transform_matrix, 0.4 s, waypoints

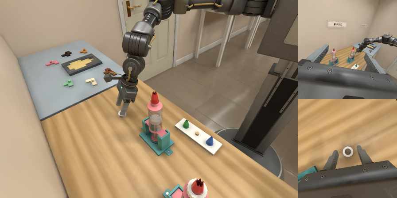R 629 -535 47, 38 -19 -91, -44 -90 0, 57. L 471 137 459, 53 -84 -7, -84 -53 -9, 110. Base. Camera 903 -94 536, -54 -52 -67, -66 75 -6
right matrix: 0.817 -0.438 0.376 0.629 -0.396 -0.899 -0.186 -0.535 0.419 0.003 -0.908 0.047; gripper: 0.057
left matrix: -0.040 -0.845 0.534 0.471 -0.108 -0.527 -0.843 0.137 0.993 -0.091 -0.070 0.459; gripper: 0.110
base: 0.000 0.000 0.000

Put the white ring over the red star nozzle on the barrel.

right matrix: 0.816 -0.438 0.377 0.627 -0.396 -0.899 -0.186 -0.532 0.421 0.002 -0.907 0.022
